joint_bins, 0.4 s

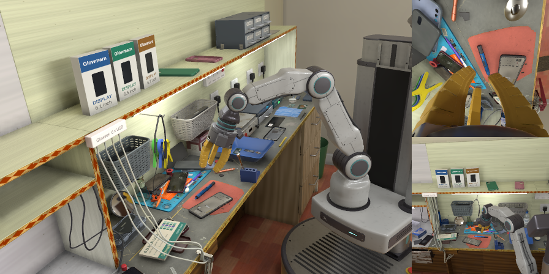R joints 27 20 84 52 -47, 513 -233 93, 36 -19 -91, -28 91 -30, 31. Torso joints 108. Camera 1126 675 682, -51 -76 -40, -81 58 -8

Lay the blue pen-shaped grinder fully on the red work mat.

done
